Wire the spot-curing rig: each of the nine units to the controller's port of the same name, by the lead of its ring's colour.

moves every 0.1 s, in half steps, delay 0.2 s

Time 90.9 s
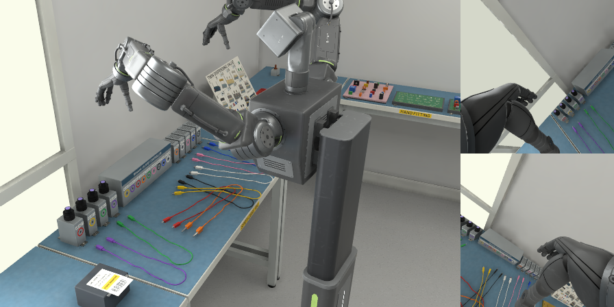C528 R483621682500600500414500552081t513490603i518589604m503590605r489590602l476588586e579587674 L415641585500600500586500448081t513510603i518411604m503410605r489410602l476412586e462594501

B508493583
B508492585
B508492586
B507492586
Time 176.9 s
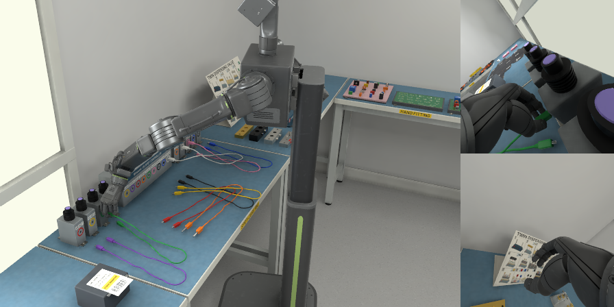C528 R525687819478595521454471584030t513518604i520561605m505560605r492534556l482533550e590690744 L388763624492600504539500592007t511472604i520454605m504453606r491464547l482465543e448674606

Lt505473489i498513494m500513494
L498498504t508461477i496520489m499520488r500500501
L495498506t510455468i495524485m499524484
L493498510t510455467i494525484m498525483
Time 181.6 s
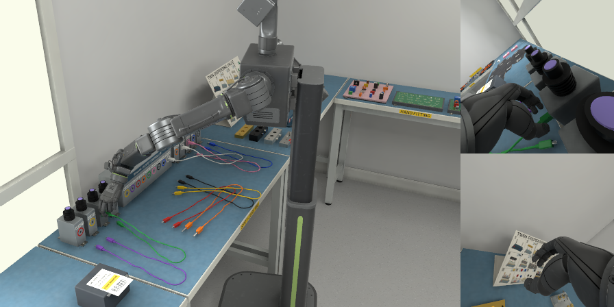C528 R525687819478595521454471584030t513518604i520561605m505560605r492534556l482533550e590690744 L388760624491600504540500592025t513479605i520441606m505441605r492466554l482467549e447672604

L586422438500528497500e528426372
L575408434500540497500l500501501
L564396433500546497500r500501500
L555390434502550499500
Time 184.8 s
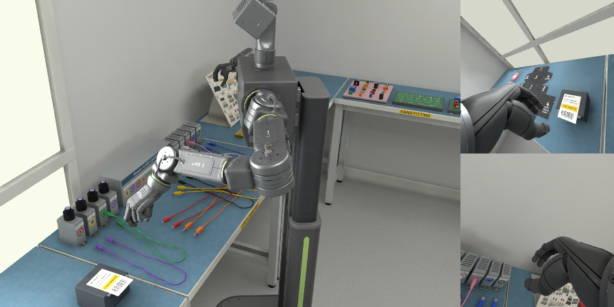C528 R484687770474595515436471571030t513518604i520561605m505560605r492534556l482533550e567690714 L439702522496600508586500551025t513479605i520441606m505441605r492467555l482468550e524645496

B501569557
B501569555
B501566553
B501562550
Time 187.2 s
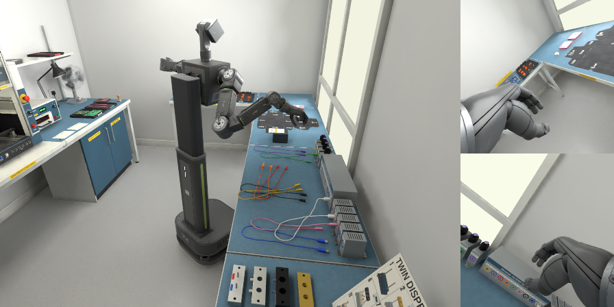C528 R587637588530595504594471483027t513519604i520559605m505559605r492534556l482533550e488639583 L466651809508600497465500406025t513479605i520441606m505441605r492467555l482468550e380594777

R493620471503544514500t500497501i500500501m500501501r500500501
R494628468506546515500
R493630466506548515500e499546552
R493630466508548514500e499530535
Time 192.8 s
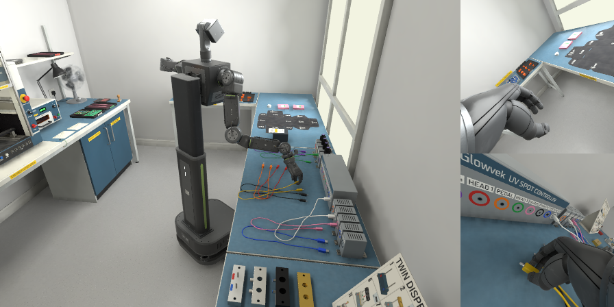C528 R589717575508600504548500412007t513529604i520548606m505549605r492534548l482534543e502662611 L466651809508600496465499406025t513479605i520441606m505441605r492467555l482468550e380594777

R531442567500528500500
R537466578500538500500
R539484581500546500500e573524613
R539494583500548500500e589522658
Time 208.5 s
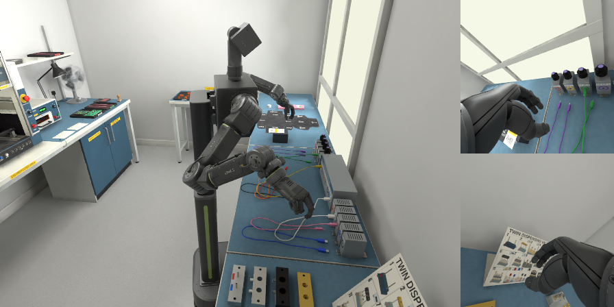C528 R550636410527595486567471431025t512520605i520558605m505558605r492533555l482532550e469640465 L589658661505600492422499438025t513479605i520441606m505441605r492467555l482468550e503593686

L554618517502450499500
L554620517502450499500
L554620517502450499500
L552620518502450499500
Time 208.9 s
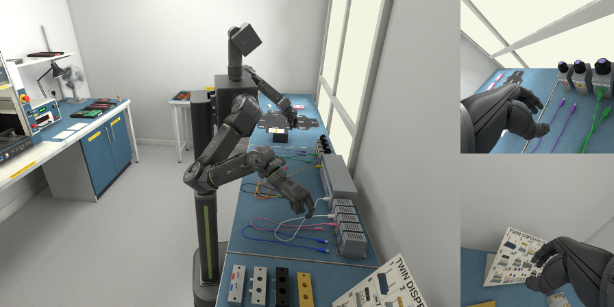C528 R551636410527595486567471431025t512520605i520558605m505558605r492533555l482532550e469640465 L597675664506600494440499420025t513479605i520441606m505441605r492467555l482468550e522593684

L552616518501450497500
L550612517501452497500
L542594514501460497500
L532572509502468499500
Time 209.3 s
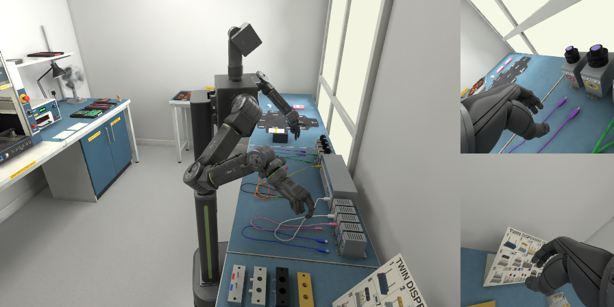C528 R551636410527595486567471431025t512520605i520558605m505558605r492533555l482532550e469640465 L606694667507600497463500407025t513479605i520441606m505441605r492467555l482468550e540602676

L517544506500480500500
L508522503
hold
L501502502
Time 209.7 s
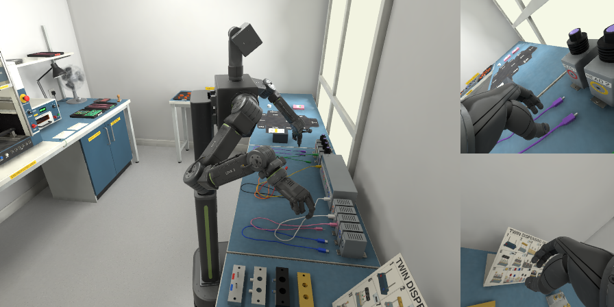C528 R551636410526595486567471431025t512520605i520558605m505558605r492533555l482532550e469640465 L611705668508600498479500402025t513479605i520441606m505441605r492467555l482468550e550611667

hold
hold
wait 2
L509518496501502497500e515508483
L522538491501506497500
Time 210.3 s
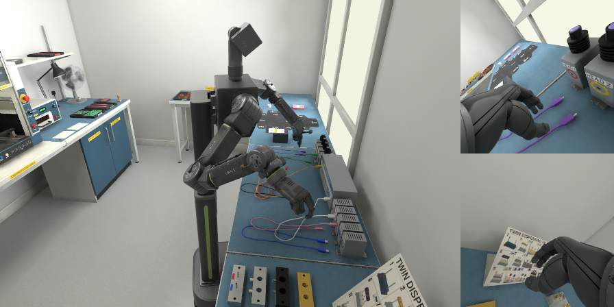C528 R551636410526595486567471431025t512520605i520558605m505558605r492533555l482532550e469640465 L612706669508600498480500402025t513479605i520441606m505441605r492467555l482468550e550612666

L530556488501510497500
L532564489500512500500
L524562490
L517554493500506500500
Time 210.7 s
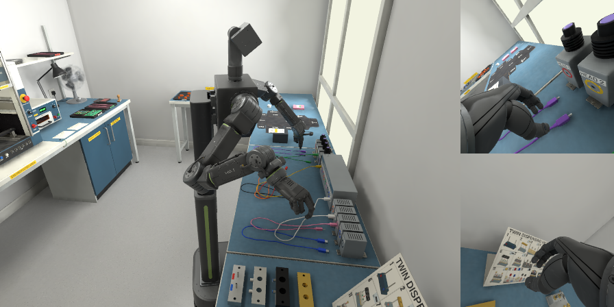C528 R551636410527595486567471431025t512520605i520558605m505558605r492533555l482532550e469640465 L614711668509600498478500403025t513479605i520441606m505441605r492467555l482468550e553615662

L507546497
L504540499
L500528500
hold
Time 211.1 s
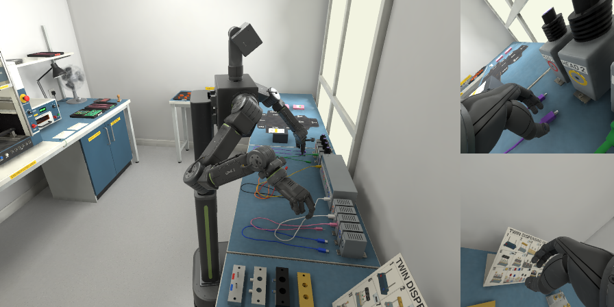C528 R551636410527595486567471431025t512520605i520558605m505558605r492533555l482532550e469640465 L618720667508600498474500404025t513479605i520441606m505441605r492467555l482468550e556622656

hold
Lt500496500i500504500m500502501
Lt500494500i500506500m500504501
Lt500493499m500505500
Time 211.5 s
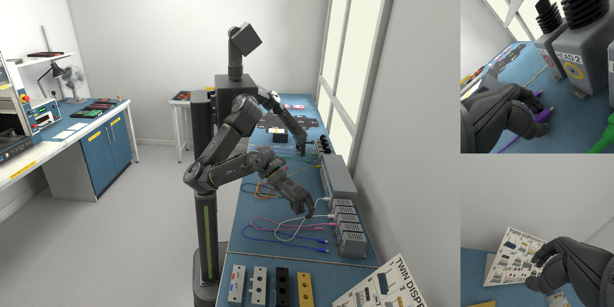C528 R551636410527595486567471431025t512520605i520558605m505558605r492533555l482532550e469640465 L618723666509600498473500404025t513479605i520441606m505442605r492467555l482468550e556625653

Lt500494500i500506500m500506500
Lt500495500i500506500m500506500
Lt500495500i500506500m500506500
Lt500500499i499501499m500507499
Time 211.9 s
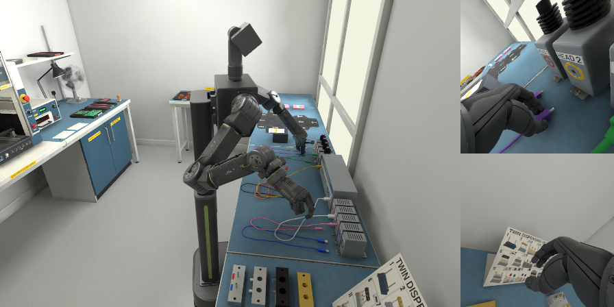C528 R551636410527595486567471431025t512520605i520558605m505558605r492533555l482532550e469640465 L618723667509600498474501404014t513473605i520448606m505444606r492467555l482468550e556625653

Lm500507499
Lm500507499
hold
Lm500502499
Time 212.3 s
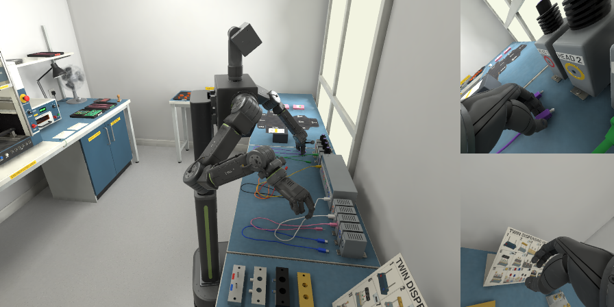C528 R551636410527595486567471431025t512520605i520558605m505558605r492533555l482532550e469640465 L618723667509600498474501404011t513472605i520450605m505449606r492467555l482468550e556625653

Lt501490498i500504499m499504498r500500499l500499499
Lt501483494i499507497m499508496r500500498l501500498
Lt502479492i498510497m499511495r500500497l501500498
Lt502481492l501500498
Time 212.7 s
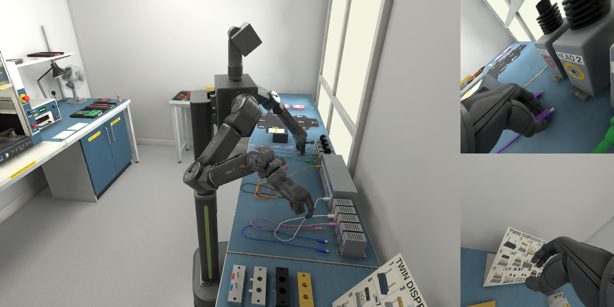C528 R551636410527595486567471431025t512520605i520558605m505558605r492533555l482532550e469640465 L618723667509600498473501404009t513472604i520450605m506450606r492467555l482467550e556625653

Li498510496r500500498l501500498
Lr500500498l500500498
Lr500500498l500500498
hold
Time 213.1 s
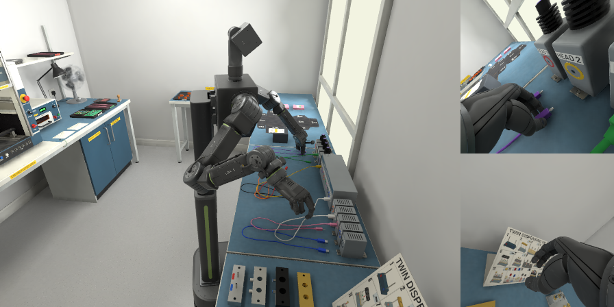C528 R551636410527595486567471431025t512520605i520558605m505558605r492533555l482532550e469640465 L618723667509600498473501404007t513470604i519451605m505450605r492467552l483467547e556625653

Lr500500498l500500498
hold
L497498499
L497478499
L497456497t501482493r500499499l500499499
L497430497499498498500e495444543
L495418487499496498500
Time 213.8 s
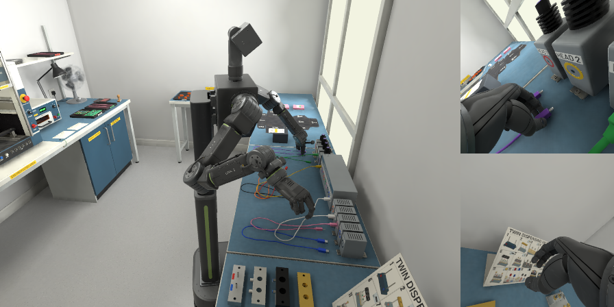C528 R551636410527595486567471431025t512520605i520558605m505558605r492533555l482532550e469640465 L618723666509600498473500404007t513470604i519451605m505451605r492467549l482467544e556625653

L487416462500490500500
L477426432500486500500r500499499l500499499
L469448400500486500500
L465470378500488500500e520492481
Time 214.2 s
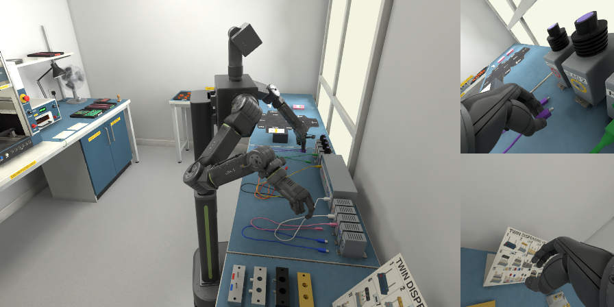C528 R551636410527595486567471431025t512520605i520558605m505558605r492533555l482532550e469640465 L618712665510600498475501403007t512470604i519451605m505451605r492466548l482466543e555616660

L462490367498490501500e529506465
L463500368498490501500r499499500e534514454
L467510388e530520456
L473512416501494502500e527514459
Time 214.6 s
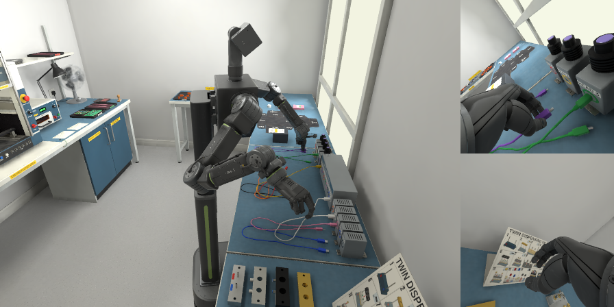C528 R551636410527595486567471431025t512520605i520558605m505558605r492533555l482532550e469640465 L613705648510600499482501402007t512470604i519451605m505451605r492465547l482465543e557614659

L482510449e524506467
L490506474e517496478
Le512494487
L497500497
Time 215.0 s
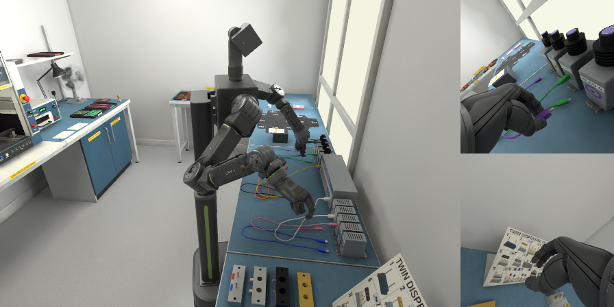C528 R551636410526595486567471431025t512520605i520558605m505558605r492533555l482532550e469640465 L609707633509600499486501401007t512470604i519451605m505451605r491464547l482465543e562616653

L497500499
hold
hold
hold
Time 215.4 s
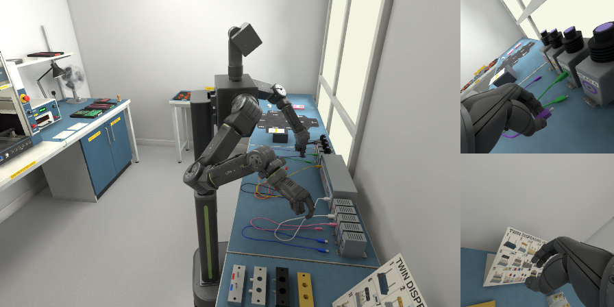C528 R551636410527595486567471431025t512520605i520558605m505558605r492533555l482532550e469640465 L608707632509600499486501401007t512470604i519451605m505451605r491464547l482465543e563615651

L521506498
L545514495498498501500
L571520489
L583522487499498503500
L577516489
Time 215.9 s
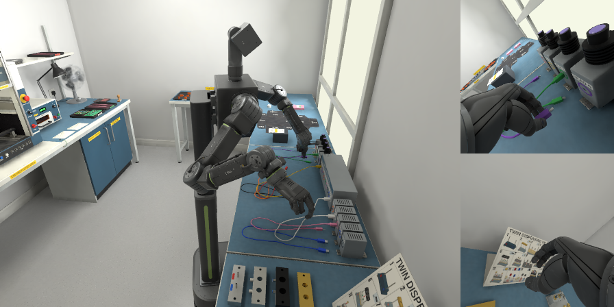C528 R551636410527595486567471431025t512520605i520558605m505558605r492533555l482532550e469640465 L612709631508600499486500401007t512470604i519451605m505451605r491464547l482465543e564616649

L563510490
L545504493
L531502496
L523500497
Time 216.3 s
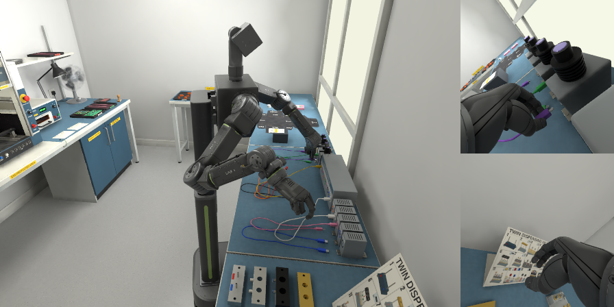C528 R551636410526595486567471431025t512520605i520558605m505558605r492533555l482532550e469640465 L624711629507600499487500401007t512470604i519451605m505451605r491464547l482465543e567620639

L519498499
L513498499
hold
hold
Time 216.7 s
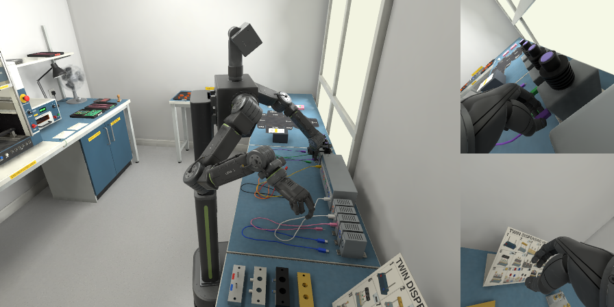C528 R551636410527595486567471431025t512520605i520558605m505558605r492533555l482532550e469640465 L628712629507600499487500401007t512470604i519451605m505451605r491464547l482465543e569622635

hold
hold
L506498498t504470484i498516493m499515492l500500501
L507498497t507459471i497523488m499522487
L510498494t508458470i497524487m500523486
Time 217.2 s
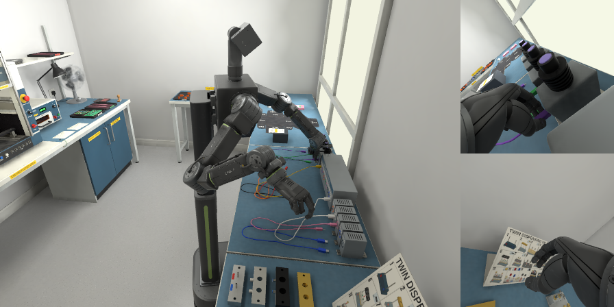C528 R551636410527595486567471431025t512520605i520558605m505558605r492533555l482532550e469640465 L628711629507600499487500401007t512470604i519451605m505451605r491464547l482465543e569622634

L510500494l501500500
L510500494499500498500m500524485
Lm499524485
hold
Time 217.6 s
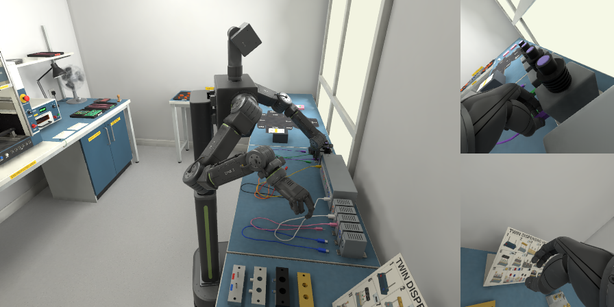C528 R551636410527595486567471431025t512520605i520558605m505558605r492533555l482532550e469640465 L629711629507600499487500401005t510468603i519451605m504450605r491464547l482465543e569623633

hold
L510500492
L512500491
L515500488
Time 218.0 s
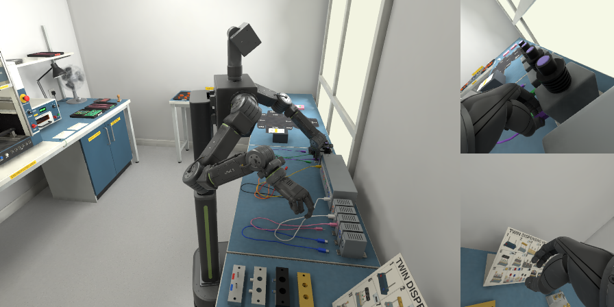C528 R550636410527595486567471431025t512520605i520558605m505558605r492533555l482532550e469640465 L629711629507600499488500401005t510468603i519451605m505450605r491464547l482465543e569623633

L518498486
L518500486t509460471i496525486
L518498486
Lt510460470i496524487m498524484
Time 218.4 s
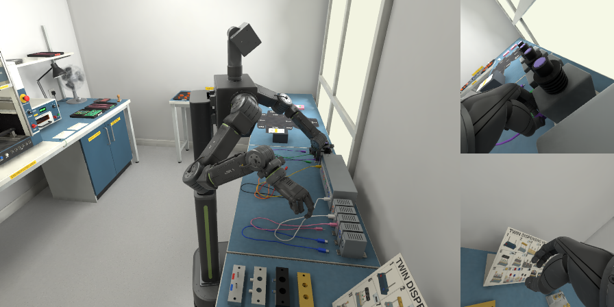C528 R550636410527595486567471431025t512520605i520558605m505558605r492533555l482532550e469640465 L630712628507600499488500401005t511468603i519450605m505450606r491464547l482465543e569623631

hold
hold
L515498488
L510498492e506492498
L503498497
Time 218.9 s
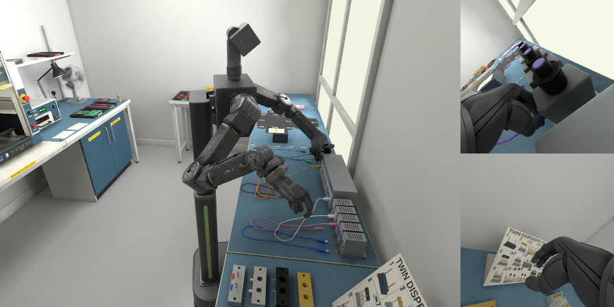C528 R550635411527595486567471431025t512520605i520558605m505558605r492533555l482532550e469640465 L630712628507600499488500401005t510468603i519450605m505450606r491464547l482465543e569624630

L500498500
L498498501
L498498501
hold
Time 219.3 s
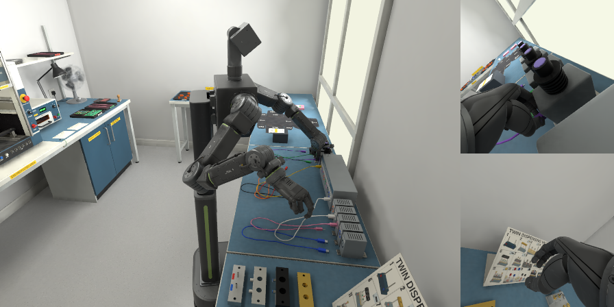C528 R550636410527595486567471431025t512520605i520558605m505558605r492533555l482532550e469640465 L630712628508600499488500401005t511468603i520450605m505450606r491464547l482465543e570623631

hold
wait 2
Lt503476489i498513495m499513494
Lt499500500i500501500m500501500
Lt500501500i500499500m500499500
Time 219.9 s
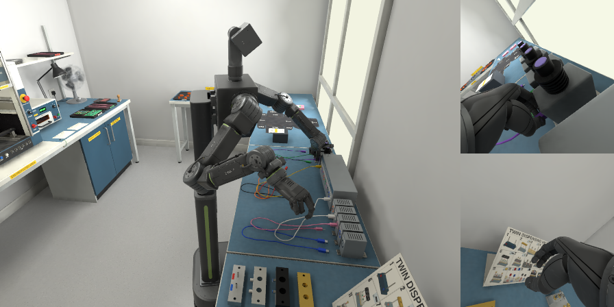C528 R551636410527595486567471431025t512520605i520558605m505558605r492533555l482532550e469640465 L630712629508600499487500401005t512468603i520450605m506450605r491464547l482465543e570622632

Lt500501500i499498500m500499500
Lt500501499i500498499m500498499
Lt501502499i500498499m500498499
L498498501t501508500i500492500m500493499r500500501l500500501
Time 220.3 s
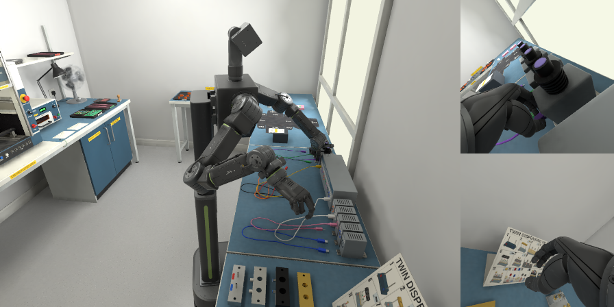C528 R551636410527595486567471431025t512520605i520558605m505558605r492533555l482532550e469640465 L630712628508600499487500401011t511471604i520448605m506448606r491464547l482465543e570622632

Lt501508501r501503503l500502504
Li500497500m500497500r500502505l500501503
Li500501500r500501503
L491490504t500501501r500500502l500500501
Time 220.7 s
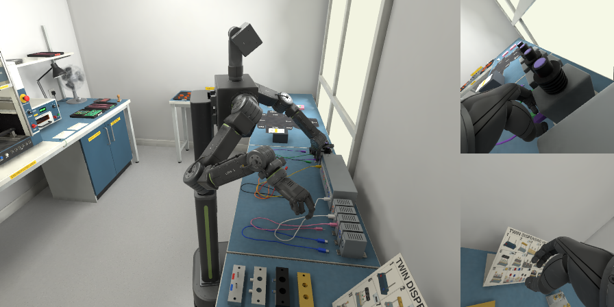C528 R551636410527595486567471431025t512520605i520558605m505558605r492533555l482532550e469640465 L630711628508600499487500401024t512478604i520440605m506441605r492466550l482466546e570622632

L478474504r500500502l500500501
L456460509l500500501
L433454511r500500502l501500501
L420460525499504498500r500500502l501500501e474454588
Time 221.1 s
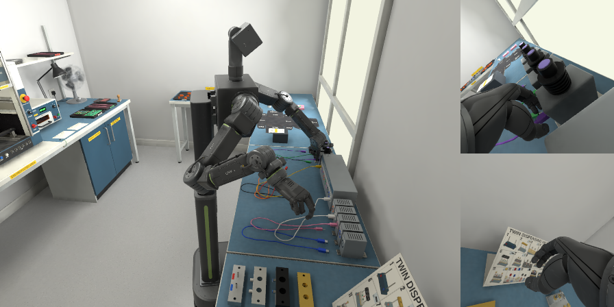C528 R551636410526595486567471431025t512520605i520558605m505558605r492533555l482532550e469640465 L629709629508600499487500401025t512479605i520442605m506442605r492467553l481466547e569621634

L418472548499508498500l500500501e463456592
L436486577499512498500l500500501e457464588
L462498605500514500500l500500501e454474579
L487506625498516501500e454482568
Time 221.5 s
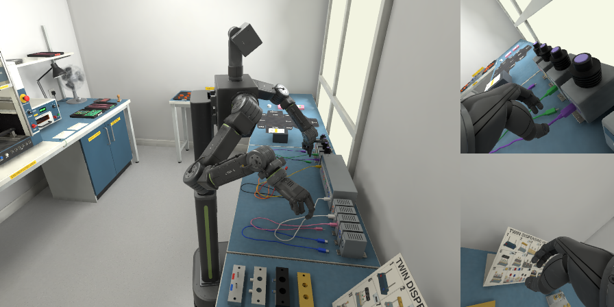C528 R551636410527595486567471431025t512520605i520558605m505558605r492533555l482532550e469640465 L618704633509600499485500401025t512479605i520442605m506442605r492467555l482467548e566614647

L504508634500518500500e455486559
L508508624500516500500e464490544
L508510602500514500500
L505510571
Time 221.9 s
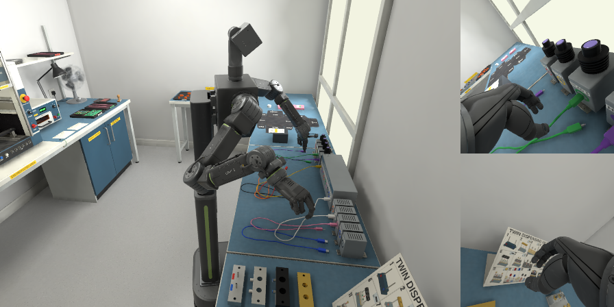C528 R551636410527595486567471431025t512520605i520558605m505558605r492533555l482532550e469640465 L616705651509600497476499403025t512479605i520442605m506442605r492467555l482467549e559611658

hold
hold
hold
hold
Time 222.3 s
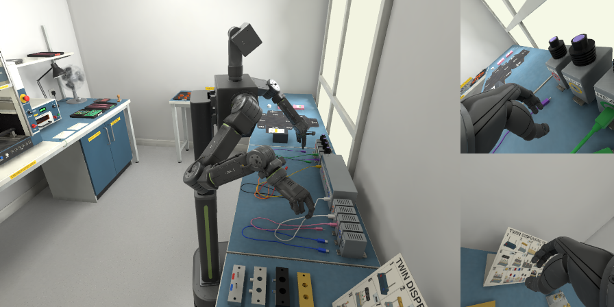C528 R551636410527595486567471431025t512520605i520558605m505558605r492533555l482532550e469640465 L617706662509600497472499404025t512479605i520442605m506442605r492467555l482467549e555611662

L498500501
hold
B501505500
L498498501 B503516501
B505531501
B506539502
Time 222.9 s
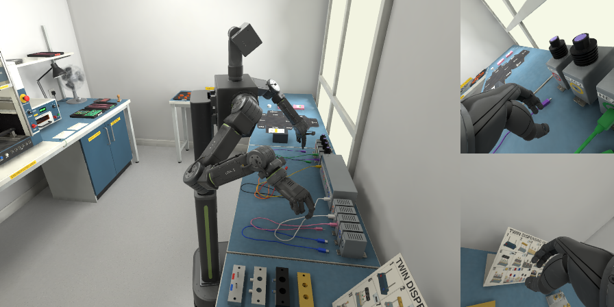C528 R551636410527595486567471431025t512520605i520558605m505558605r492533555l482532550e469640466 L617706663509600497472500404025t512479605i520442605m506442605r492467555l482467549e555611663

B506538502
B504526502
hold
hold
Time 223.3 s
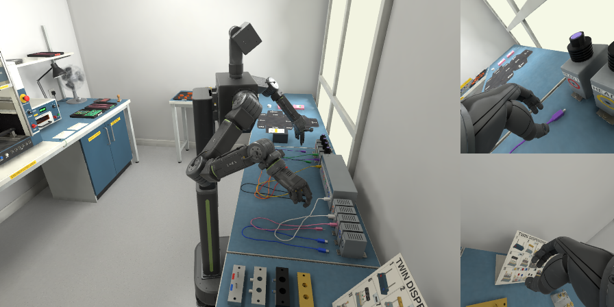C528 R552635426527595486567471432025t512520605i520558605m505558605r492533555l482532550e470640480 L617707679509600496472499404025t512479605i520442605m506442605r492467555l482467549e555611677

hold
hold
hold
hold
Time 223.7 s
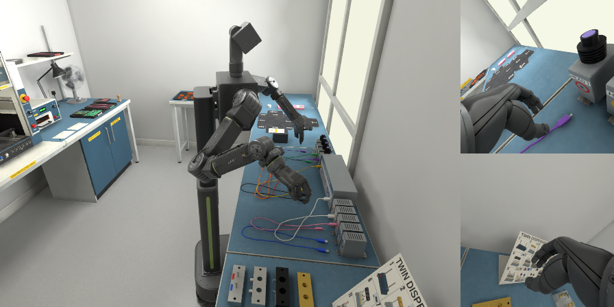C528 R553637426527595486567471431025t512520605i520558605m505558605r492533555l482532550e471640482 L617706679509600497472500404025t512479605i520442605m506442605r492467555l482467549e556611680

hold
hold
hold
hold
